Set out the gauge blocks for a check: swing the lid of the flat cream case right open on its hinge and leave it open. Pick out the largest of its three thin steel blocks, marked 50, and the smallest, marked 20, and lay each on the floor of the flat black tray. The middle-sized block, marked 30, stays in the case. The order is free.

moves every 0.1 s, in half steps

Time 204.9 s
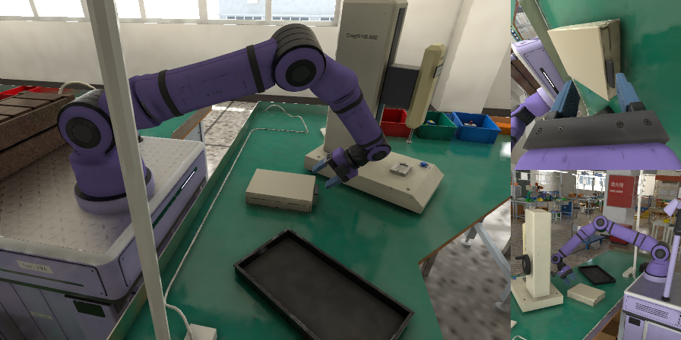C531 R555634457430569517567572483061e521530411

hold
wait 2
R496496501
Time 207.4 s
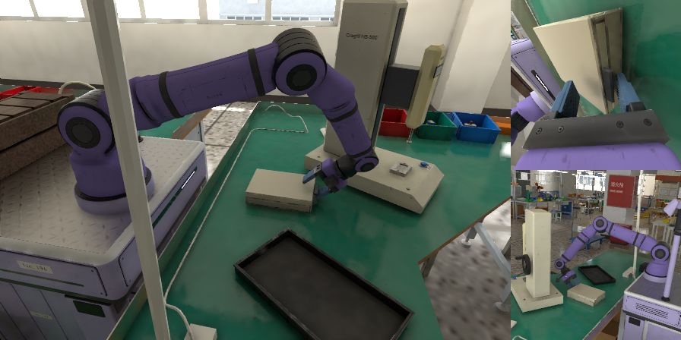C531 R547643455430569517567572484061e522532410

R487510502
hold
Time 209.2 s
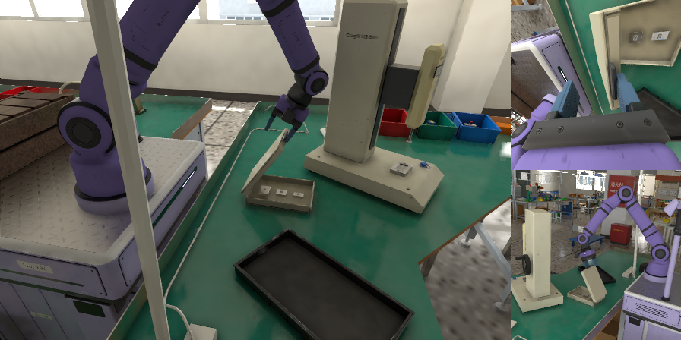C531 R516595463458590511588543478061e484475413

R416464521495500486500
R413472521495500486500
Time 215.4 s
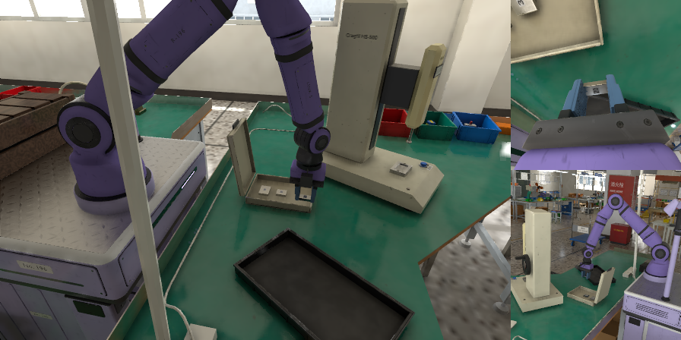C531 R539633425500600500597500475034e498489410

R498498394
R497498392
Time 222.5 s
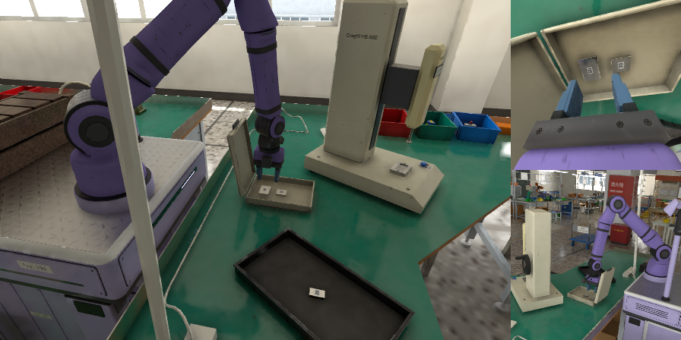C531 R513640465500600500597500477049e490489448

hold
hold
R488526504
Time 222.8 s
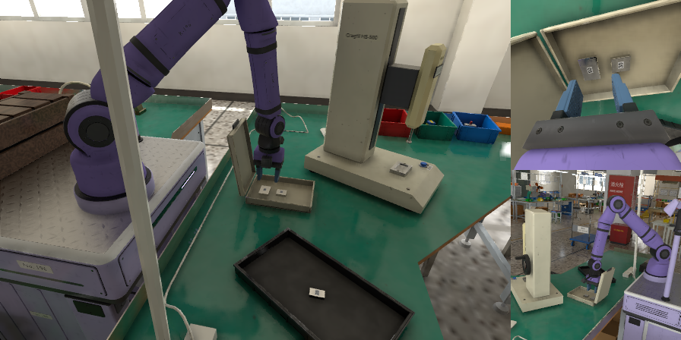C531 R513640465500600500597500477049e490489448

R479554508
R485560506
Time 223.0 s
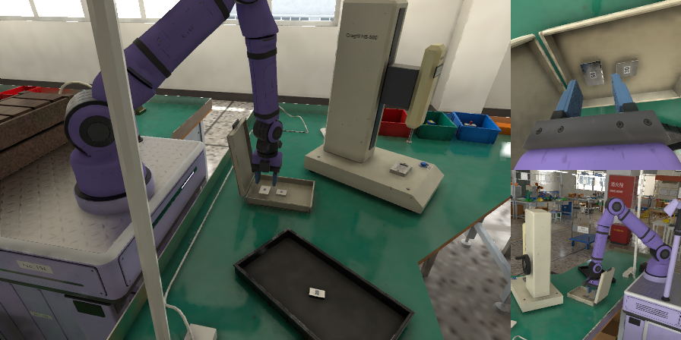C531 R511646467500600500597501477049e492494452

R494550502499500498500
R497532500
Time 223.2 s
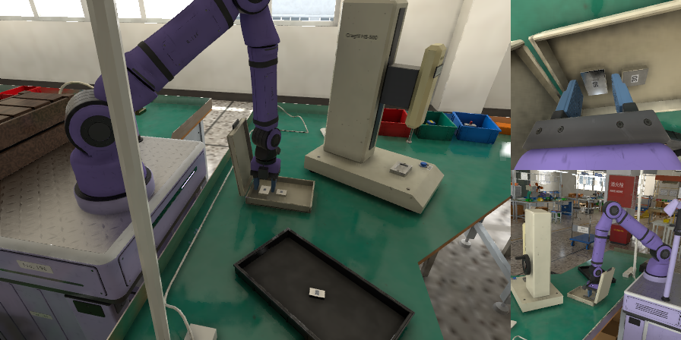C531 R510652467500600500597500477049e494499456

R498512501
R499502498
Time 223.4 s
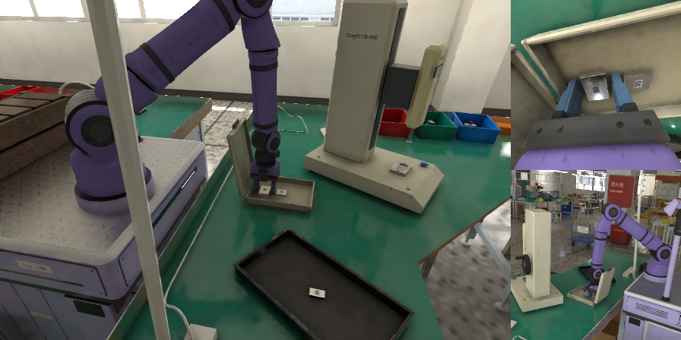C531 R510653467500600500597500477049e495500457

hold
hold
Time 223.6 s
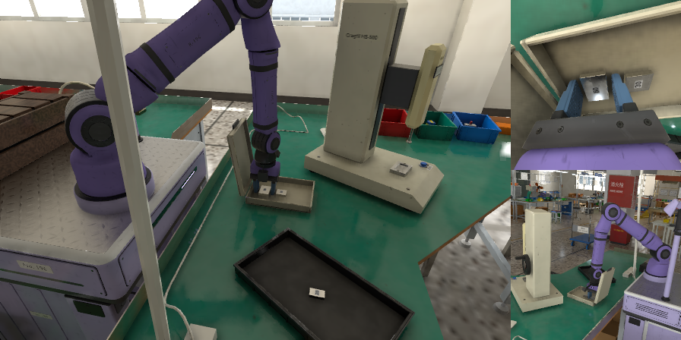C531 R510654467500600500597500477049e495501457

R498498501500500500460
R498498501500500500460
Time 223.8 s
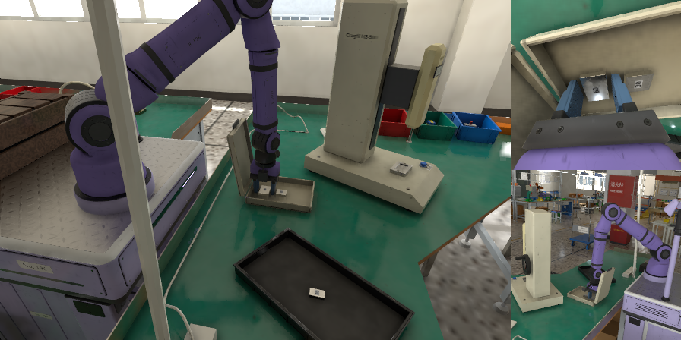C531 R510654467500600500597500477038e495501457

R499498498500500500462
R499498498
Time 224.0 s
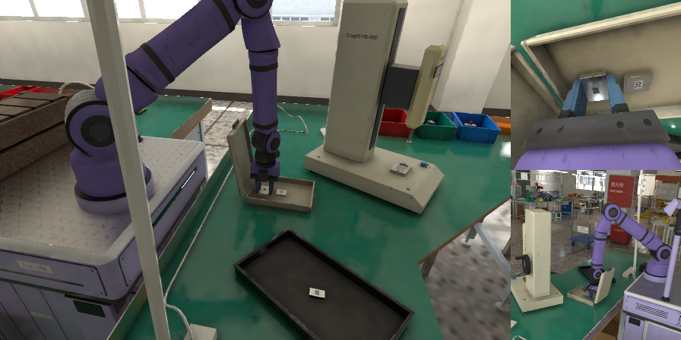C531 R510654467500600500597500477034e495501457

hold
hold
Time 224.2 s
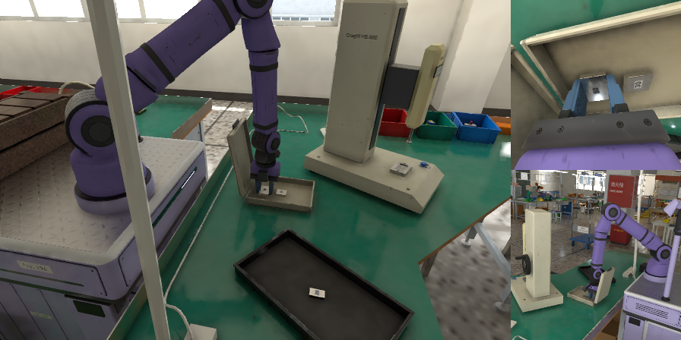C531 R510654467500600500597500477034e495501457

R504468499
R512436496
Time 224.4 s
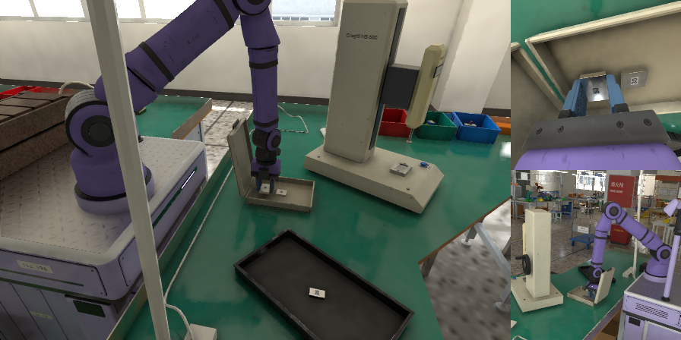C531 R511649467500600500597500477034e494499456

R529420488
R542422476
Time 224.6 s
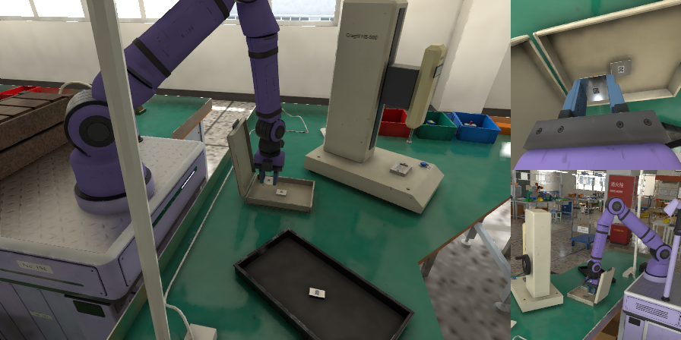C531 R515641465500600500597500477034e492492450

R539438446
R526460418
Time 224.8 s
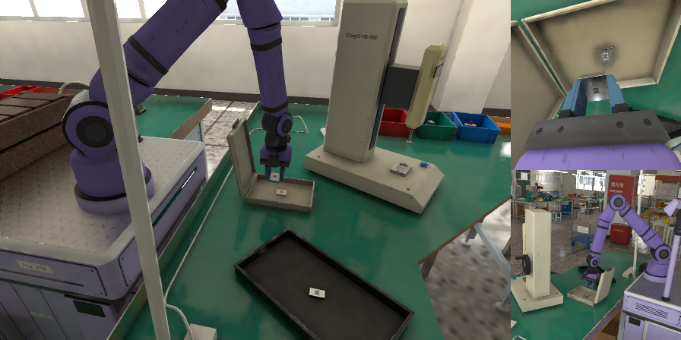C531 R519635458500600500597500477034e491487441

R515482404
R507492400
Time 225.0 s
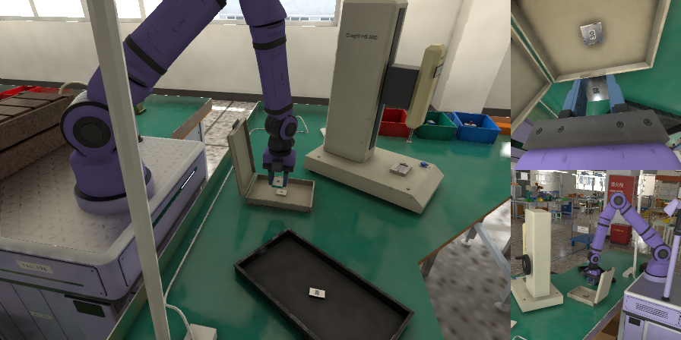C531 R520634447500600500597500477034e491485432

R501498399
R501498399
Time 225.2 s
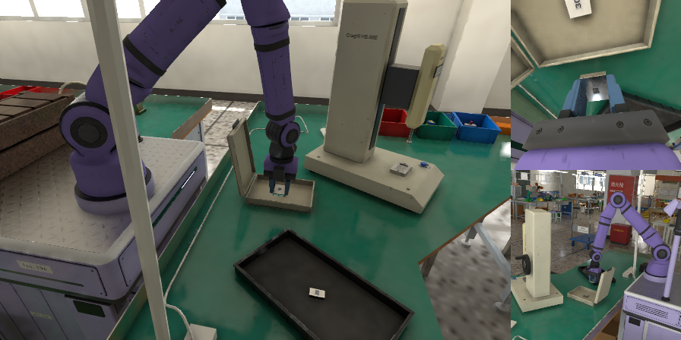C531 R521634435500600500597500477034e493484424

R501498399
R503496398
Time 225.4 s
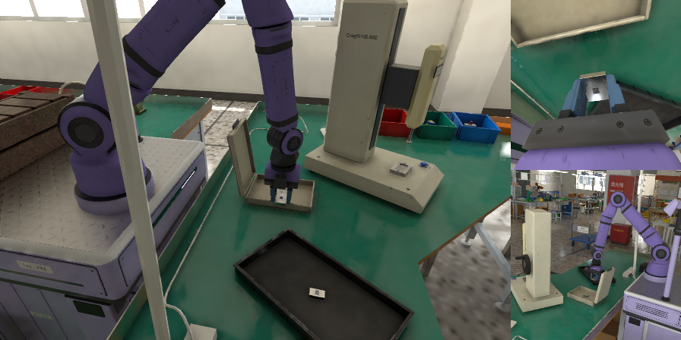C531 R521634424500600500597500477034e493483416

R501498399
R500498397
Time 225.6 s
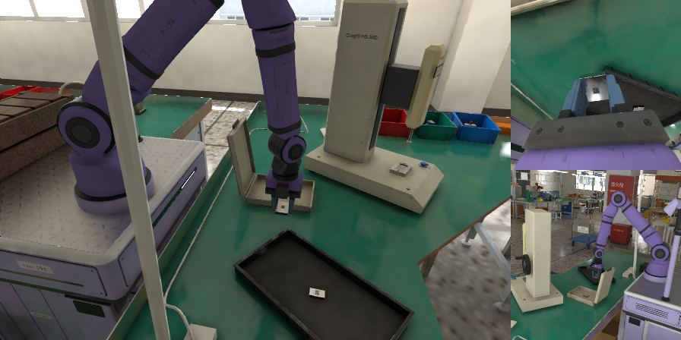C531 R521634413500600500597500477034e493483407

R503498398
R503496398
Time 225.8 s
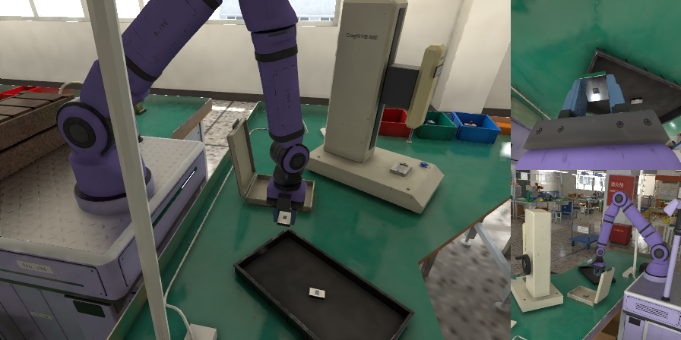C531 R522634401500600500597500477034e493483398

R501498399
R503500400
